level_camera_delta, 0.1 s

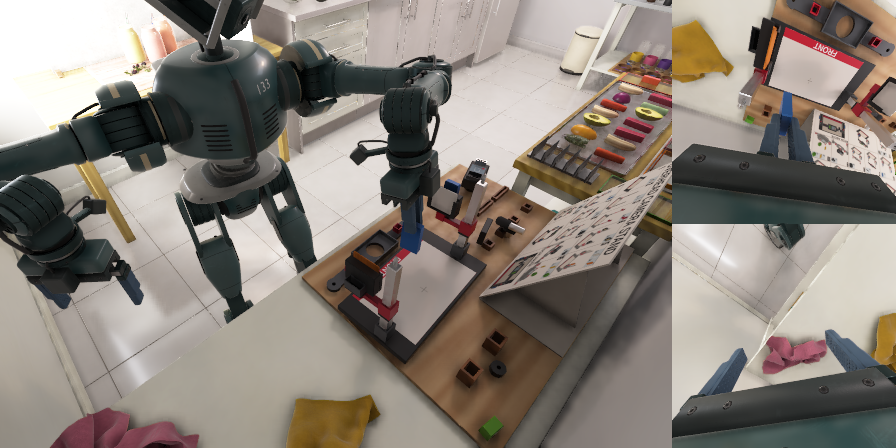R -393 527 345, 0 100 -1, 100 0 6, 110. L 137 466 462, 18 98 -11, 59 -2 81, 12. Base. Camera 1544, 0 71 70, 100 0 0

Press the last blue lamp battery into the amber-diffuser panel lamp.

R500500500500500500500 L448504490500508499494 B500500500
